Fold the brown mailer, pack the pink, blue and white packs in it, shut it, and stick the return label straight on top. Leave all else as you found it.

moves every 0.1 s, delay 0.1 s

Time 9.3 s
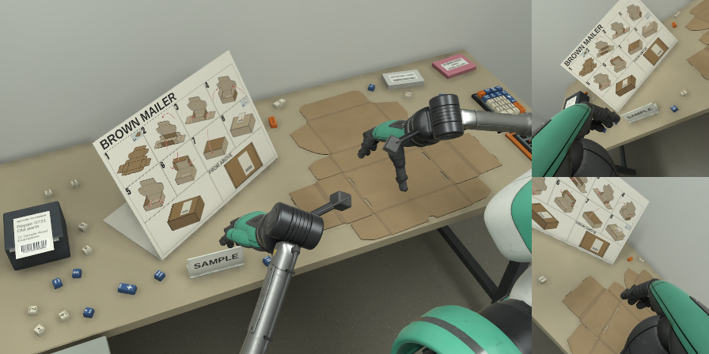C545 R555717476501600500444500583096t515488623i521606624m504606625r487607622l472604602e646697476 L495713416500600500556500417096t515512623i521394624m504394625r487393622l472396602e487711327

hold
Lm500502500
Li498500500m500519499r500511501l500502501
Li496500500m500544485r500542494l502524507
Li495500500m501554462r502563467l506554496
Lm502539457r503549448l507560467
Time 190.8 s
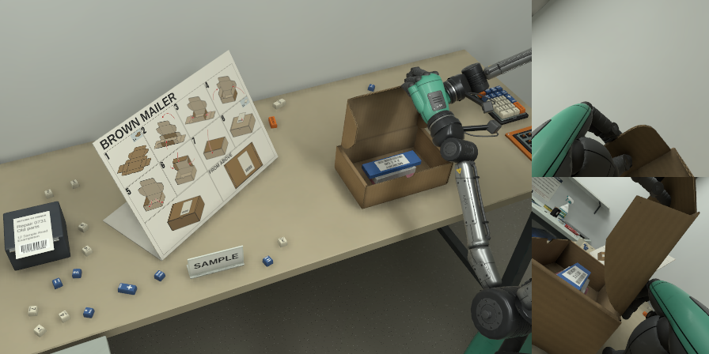C545 R585761557447582480423443470044t515517624i523576625m507577625r490540566l479539560e700693570 L582711540471534589515594469000t515463623i524452625m506451623r490457556l478458551e614754414

Ri501500500 L504513494513500506500t507460476m498518487
L505516493512500506500
L505520493511500505500
L505522493508500503500t503478491i496510496m499510495
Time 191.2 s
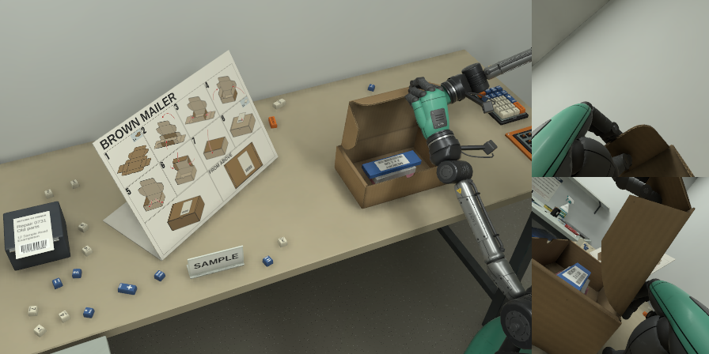C545 R585761556447582480423443470044t515517624i524576625m507577625r490540566l479539560e700693570 L583714536469515594506599486000t515462623i524451625m506450623r490457556l478458551e629758414

R500500500 L504520495502500501500t500501500i500501500m500500501
L503517495497500499500i500499500m500499501
L504517495494500498500t500502500i501499500m500499500
L504517494493500497500t500502500i501497500m500500499
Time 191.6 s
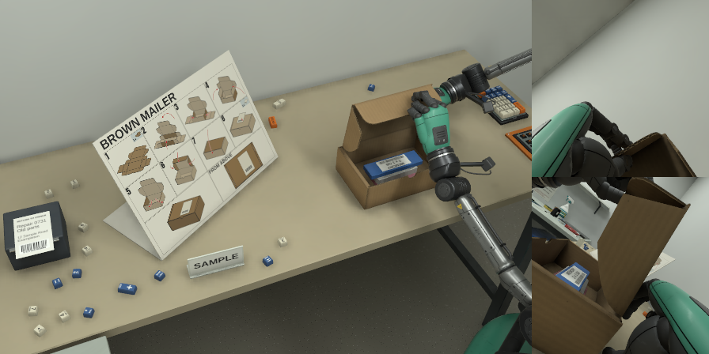C545 R585761556447582480423443470044t515517624i524576625m507577625r490540566l479539560e700693570 L584719533468511594504599490002t515464624i525448626m506447625r490457556l478458551e633759412

Ri499500500 L504519496492500496500t500501499i500499499m500501498
L502519497491500496500t500506499i499491497m499495498r500500503l501502502
L502520499490500496500t500509500i499488497m499492498r500501504l500501502
L501518500490500496500t500509500i498487494m499494497r500502507l500501504
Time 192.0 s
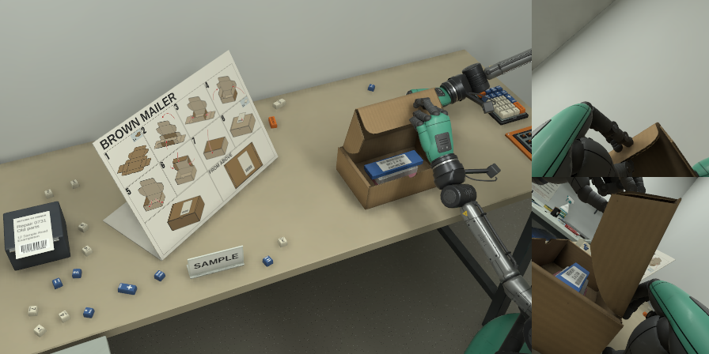C545 R585761556447582480423443470044t515517624i523576625m507577625r490540566l479539560e700693570 L586725530469521593509598480021t515472623i525437627m507434626r490458558l478459552e632758405

L500511500493500497500t500503501i498488496m499498498l500501503
L500506500495500497500t500498500i499497500m499503498r500500503l501502504
R500500500 Li500504503m500506499r500500502l501501504
Lt500497500i500507503m500508499r500500502l501501503
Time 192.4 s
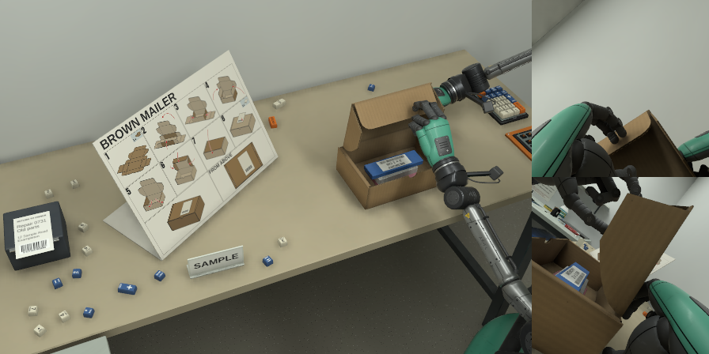C545 R585761556447582480423443470044t515517624i523576625m507577625r490540566l479539560e700693570 L586729530470530590513595472035t515476624i523426623m506426625r490459563l478461557e630758403

Li500505501m500509499
L499502501m500509499r500500501l500500501
Lm500508499
L500501498498500500500t500504500i500496500m500503499
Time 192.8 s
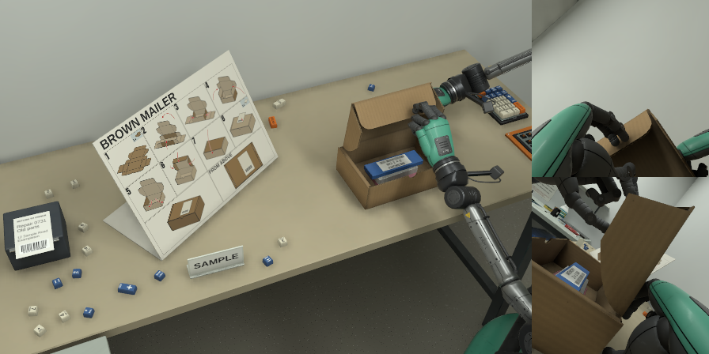C545 R585761556447582480423443470044t515517624i523576625m507577625r490540566l479539560e700693570 L586730530470531590513595472028t515474624i523432625m506430625r490459565l479461559e629758403

L506493484490499497500t500507500i500493500m500497499
L513484469481497492500t500503500i500498500m500499500
L515473469474496490500t500506500i500495500m500494500
L511467479471496489500t500506500i500494500m500492501
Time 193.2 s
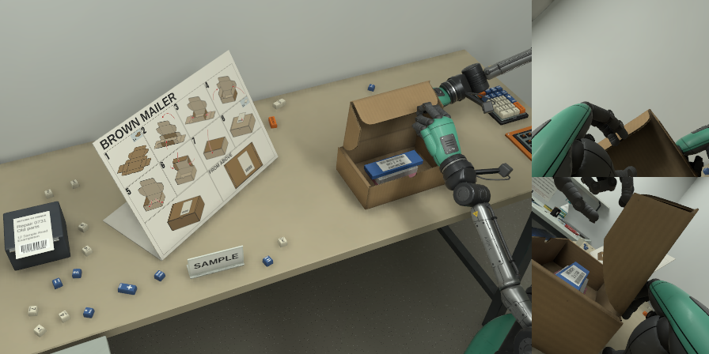C545 R585761557447582480423443470044t515517624i523576625m507577625r490540566l479539560e700693570 L590726522471548582521587456035t515479624i523428625m506430624r490459566l478461559e617753393

L505465491469497489500
Ri501500500 L502466500468497489500
L497464510467498489500
L493462519467499488500
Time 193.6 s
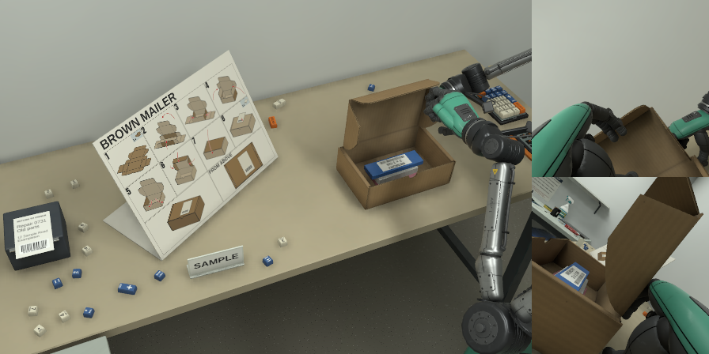C545 R585761556447582480423443470044t515517624i524576625m507577625r490540566l479539560e700693570 L592715518477578557534562429048t515484624i523422625m506422625r490459566l478461559e597745407

L488465529468500487500e472438589
L485472538470501487500e478428571
L482484544474501488500e483428549
L479502549484500492500e487440527
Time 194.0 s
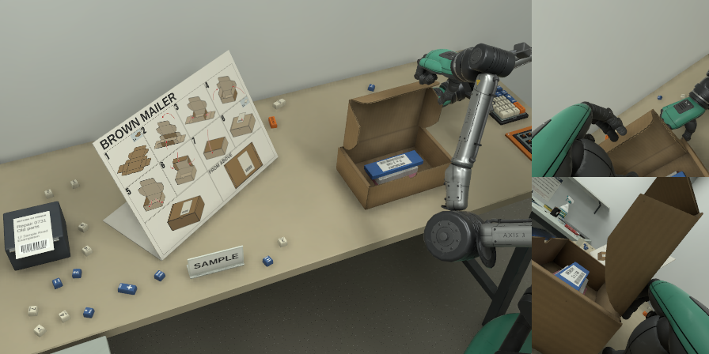C545 R585761557447582480423443470044t515517624i524576625m507577625r490540566l479539560e700693570 L587703530495599511541512409048t515485624i523421625m506422625r490459566l478461559e582714447

L479514544493499496500e492459512
L486512525e496481504
hold
hold
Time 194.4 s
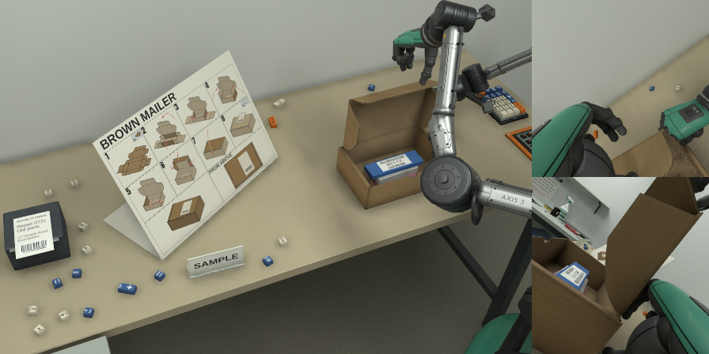C545 R585762557447582480423443470044t515517624i524576625m507577625r490540566l479539560e700693570 L581706544501600498541498409048t515485624i523421625m506422625r490459566l478461559e580702450

hold
R501499502500501501500 L497510507500501500500
R502500504500503500500i499500500 L497519511500503500500
R502500503 L502521499e498510491
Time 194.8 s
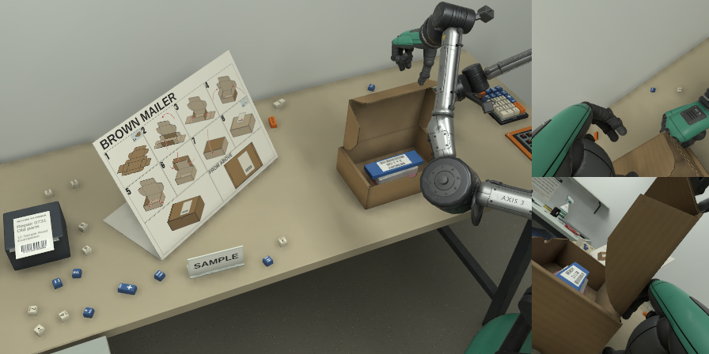C545 R585761557446582480424443470044t515517624i524576625m507577625r490540566l479539560e700694570 L580707544500600500541499409048t515485624i523421625m506422625r490459566l478461559e581703450

R501500501500501500500 L508518482e491513480
L510516473
L511519471500500500500
L511524472
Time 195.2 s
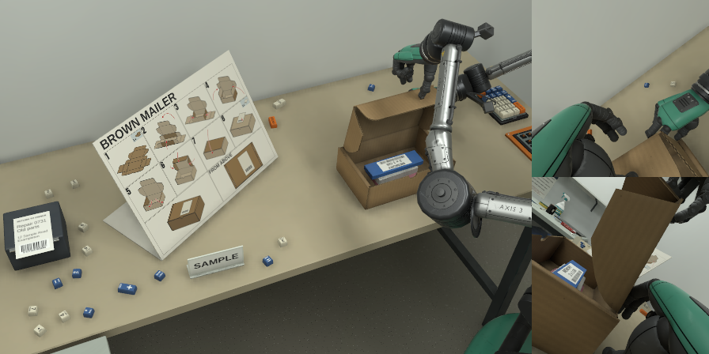C545 R586761558446582481423443472044t515517624i523576625m507577625r490540566l479539560e701694570 L583715540500600500539500408048t515484624i523421625m506422625r490459566l478461559e579708444

L511531472t501501501
L509533477502500501500
L507531483505500503500i500501500
L503527491508500504500
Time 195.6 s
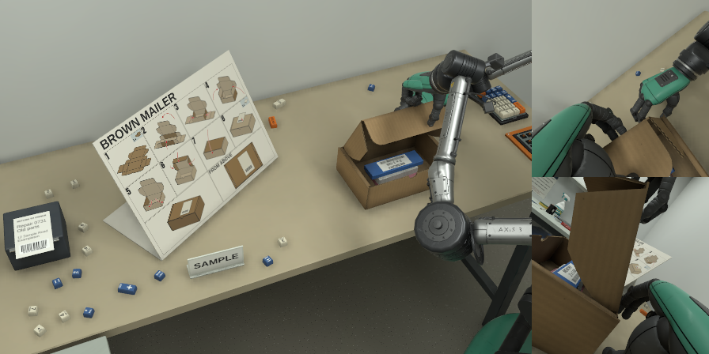C545 R586761558446582481423443472044t515517624i523576625m507577625r490540566l479539560e701694570 L587728528499600503539503408051t515487625i524421625m506421625r490459566l478461559e578720429

L500523498508500503500t501497500
R500500500 L498521505t500490499i500503500m500504500r500500499l500500499
L496520509r500500498l500500498
L497519505504500502500r500500498
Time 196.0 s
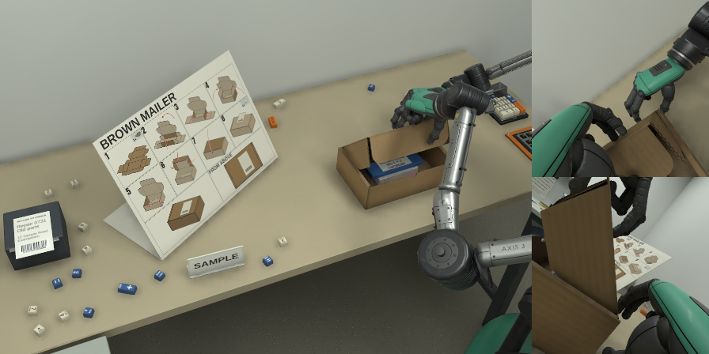C545 R586761557446582481423443472044t515517624i523576625m507577625r490540566l479539560e701694570 L588736528495599511538512409050t515487625i524422625m506422625r490459565l478461559e579725424

L499518498509500504500l501499498
L502517492513500506500m500502499r500500498
L503517489515500507500l500499498
L503517487516500507500t500494499r500499498e510513460
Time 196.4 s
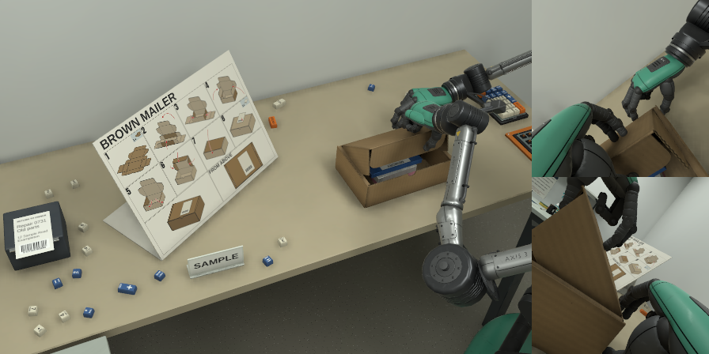C545 R586761558446582481423443472044t515517624i523576625m507577625r490540566l479539560e701694570 L588742527489596525537528411047t515484625i524422625m506422625r490459562l479460557e582731412

L504515487515500506500r500499498l500500498e511510462
L504512488507500503500t499498500m500503500r500499498
L503509491498500499500i500502500m500503500
L500505496491500496500t500499500i500501500m500501500r500500501l500500501
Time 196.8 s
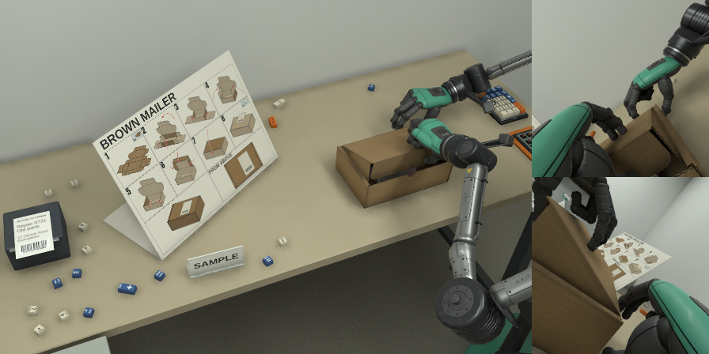C545 R586761558446582481423443472044t515517624i523576625m507577625r490540566l479539560e701694570 L590747523483590540535543417051t515485625i524420626m506419625r490458560l478460554e585733402

L497501500487500494500t501499500i500499500m500501500
L496500502485499494500t501500500m500500499
L496499502484499494500t500499500i500498500m500499500
L496499502484500494500t500499500i500498500m500499500
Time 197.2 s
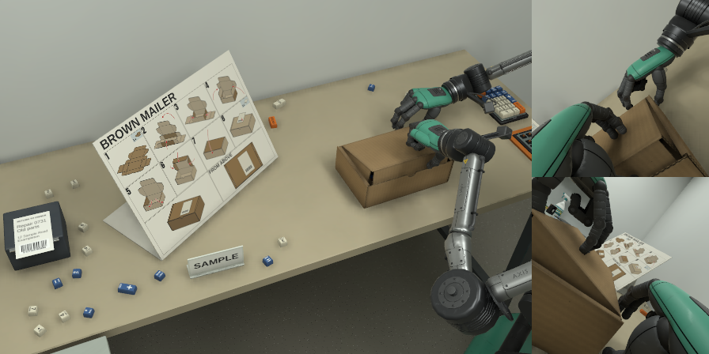C545 R586761558446582481423443472044t515517624i523576625m507577625r490540566l479539560e701694570 L590748522490597523538525411055t515488625i524419626m507417625r490458561l478460555e582730410

L495498503485500493500t500505500i500494500m499495501r500501501
L496499503485500493500t500512499i500490499m499488500r500500502l500500502
L497500502486500494500t500517499i500486500m499481500r500500502
L499503500491500497500m499481499r500500502
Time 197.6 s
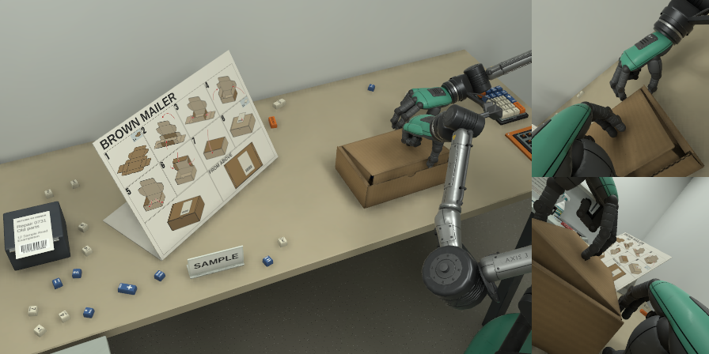C545 R586761558446582481423443472044t515517624i523576625m507577625r490540566l479539560e701694570 L588747522499600502539502408071t515496624i524410625m506409625r490459562l478460557e580726420

L500507498t500506500m499486499r500500502l501500501
L501509498m500492499l501500501
L501509498m501500500r500500502
L500506499m501508501r500501501l500501501
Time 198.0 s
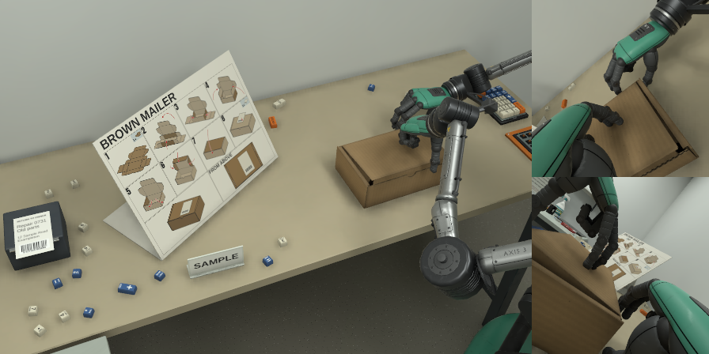C545 R586761558446582481423443472044t515517624i523576625m507577625r490540566l479539560e701694570 L588749521501600497539497408094t515505624i524402626m506392624r490459565l479460558e580726420

Li499500499m500510501r500501501
Lm500511501
Lm500510501l500500501
Lm500509501
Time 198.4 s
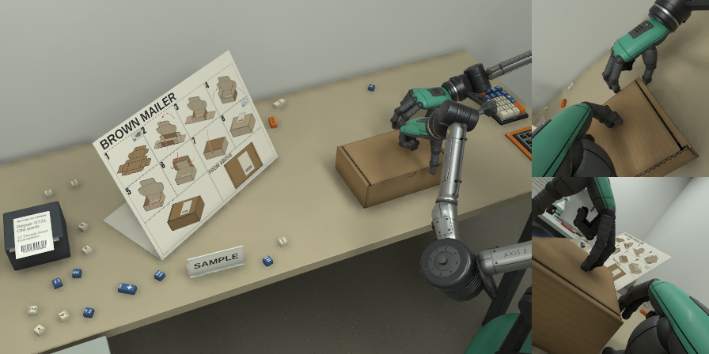C545 R586761558446582481423443472044t515517624i523576625m507577625r490540566l479539560e701694570 L588750521501600497539497408090t515505624i523402625m506398624r490460566l478461559e580727420

L501503499i500500501m500508502
L501505499m500507502
Lm500506501
Lm500504501
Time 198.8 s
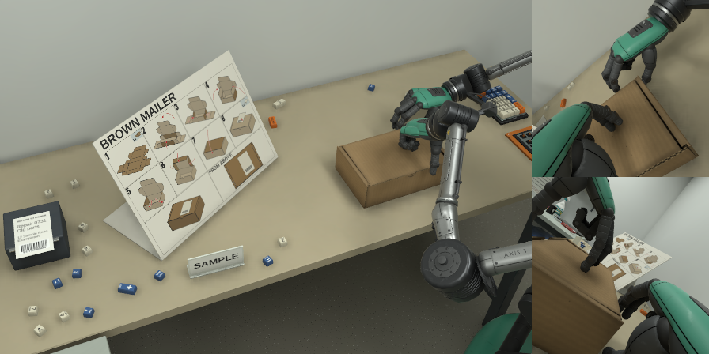C545 R586761558446582481423443472044t515517624i523576625m507577625r490540566l479539560e701694570 L588751521501600497539497408088t515505624i523401626m506404625r490460566l478461560e580727420

hold
L501504499499500499500m500503501
hold
Lm500502501
R500499501t500503500i501497500m500497500 L500501499t500496500i500502500m500504500
R502492508500501499500t500505500i501495500m500495500 L500484498t500491500i500507500m500509500
R506483515500503498500t500505500i500495500m500495500 L497465495t500488500i500511500m500512500
